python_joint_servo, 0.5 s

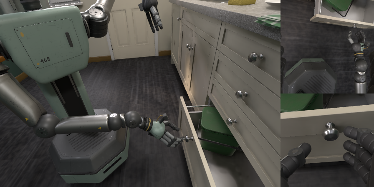R joints 19 -6 -54 73 2 -30 104, 567 254 244, 62 61 -50, 70 -71 0, 49, tips 0 -34 145, 23 32 147, 0 32 147, -23 32 147. L joints 64 135 -25 140 -76 35 -101, 280 468 664, 43 4 -90, 69 -65 30, 126, tips 0 76 145, 23 -74 147, 0 -74 147, -23 -74 147. Torso joints 382. Camera 803 -139 810, -63 52 -57, 69 72 -10
right.servo_j([0.340, -0.112, -0.949, 1.270, 0.038, -0.528, 1.818])
right.gripper.move(0.049)
right.move_thumb(0.000, -0.034, 0.145)
right.move_index(0.023, 0.032, 0.147)
right.move_middle(0.000, 0.032, 0.147)
right.move_ring(-0.023, 0.032, 0.147)
left.servo_j([1.110, 2.354, -0.432, 2.437, -1.323, 0.618, -1.766])
left.gripper.move(0.126)
left.move_thumb(0.000, 0.076, 0.145)
left.move_index(0.023, -0.074, 0.147)
left.move_middle(0.000, -0.074, 0.147)
left.move_ring(-0.023, -0.074, 0.147)
torso.move(0.382)

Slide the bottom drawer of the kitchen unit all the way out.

right.servo_j([0.516, -0.170, -1.085, 1.006, 0.041, -0.413, 2.020])
right.gripper.move(0.036)
right.move_thumb(0.000, -0.031, 0.145)
right.move_index(0.023, 0.029, 0.147)
right.move_middle(0.000, 0.029, 0.147)
right.move_ring(-0.023, 0.029, 0.147)
left.servo_j([1.111, 2.355, -0.431, 2.437, -1.323, 0.620, -1.766])
